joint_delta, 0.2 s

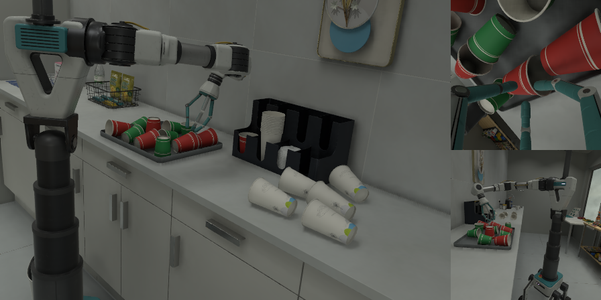R joints 80 63 -94 65 -68 94 -69, 490 -387 1002, -30 35 -89, -38 -90 -23, 30, tips 0 -21 200, 18 10 200, -19 10 200. Torso joints 472. Base. Camera -1255 -539 1486, 95 0 -31, 3 -100 8

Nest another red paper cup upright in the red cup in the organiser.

R482503499514499477504500i500500500m500500500 B500500500
